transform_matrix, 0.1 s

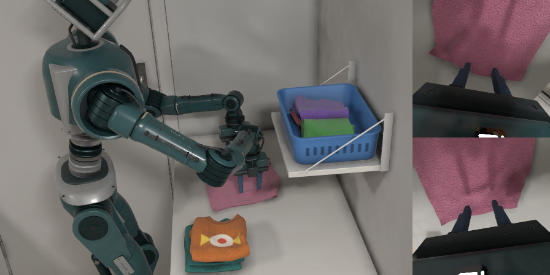R 460 -87 806, 1 12 -99, 100 -9 0, 47. L 482 103 810, -2 -12 -99, -100 8 1, 48. Base. Camera -25 -1564 1845, 20 85 -48, 96 -27 -8
right matrix: 0.092 0.996 0.010 0.460 0.988 -0.092 0.122 -0.087 0.123 -0.002 -0.992 0.806; gripper: 0.047
left matrix: -0.076 -0.997 -0.017 0.482 -0.990 0.078 -0.119 0.103 0.120 0.008 -0.993 0.810; gripper: 0.048
base: 0.000 0.000 0.000

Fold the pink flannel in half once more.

right matrix: 0.091 0.996 0.008 0.463 0.989 -0.091 0.121 -0.087 0.121 -0.003 -0.993 0.807
left matrix: -0.088 -0.996 -0.020 0.480 -0.989 0.090 -0.114 0.103 0.116 0.010 -0.993 0.810
